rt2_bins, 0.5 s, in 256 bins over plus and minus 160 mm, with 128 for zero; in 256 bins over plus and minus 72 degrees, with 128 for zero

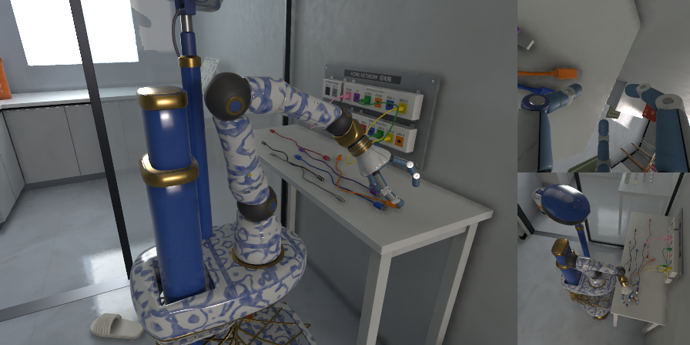R 388 -191 64, 47 -53 -70, -3 -81 59, 71, tips 0 -44 146, 37 22 146, -38 22 146. Base. Camera -255 -726 443, 37 84 -39, 91 -41 -1

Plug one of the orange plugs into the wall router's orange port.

0 127 129 112 128 128 128 126 128 128 128 128 128 128 128 128 128 128 128 128
